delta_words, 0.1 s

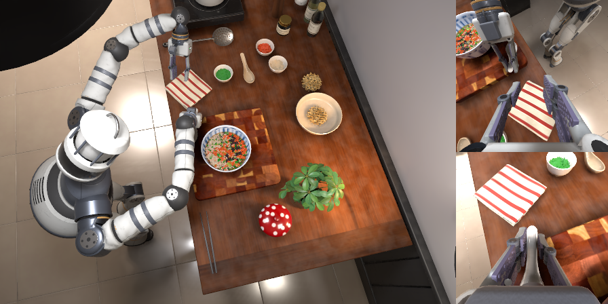R -110 1319 658, 8 81 58, 99 0 -15, 19. L -168 1200 777, -7 83 -55, -96 11 28, 43. Camera 1382, 2 94 35, 100 -2 0

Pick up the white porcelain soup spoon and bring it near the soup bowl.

R right 0 tipaway 0 open 25
